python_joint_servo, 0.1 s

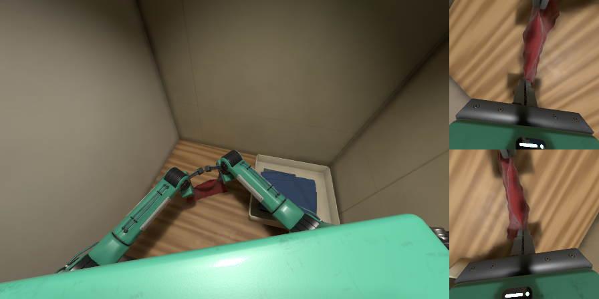R joints 18 9 -35 85 23 -80 -70, 554 -54 120, 16 22 -96, 95 22 20, 2. L joints 16 20 -44 95 22 -78 -35, 519 98 120, 24 -14 -96, -95 -22 -20, 2. Torso joints 922. Base. Head -9 52. Camera 130 -11 906, 61 -9 -79, -15 -99 0
right.servo_j([0.310, 0.156, -0.613, 1.490, 0.397, -1.402, -1.229])
right.gripper.move(0.002)
left.servo_j([0.283, 0.347, -0.770, 1.659, 0.377, -1.353, -0.606])
left.gripper.move(0.002)
torso.move(0.922)
base.move(0.000, 0.000, 0.000)
head.move(-0.151, 0.902)

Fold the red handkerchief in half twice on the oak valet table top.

right.servo_j([0.260, 0.166, -0.608, 1.526, 0.378, -1.381, -1.231])
right.gripper.move(0.003)
left.servo_j([0.247, 0.353, -0.785, 1.681, 0.342, -1.339, -0.584])
left.gripper.move(0.005)
head.move(-0.149, 0.905)
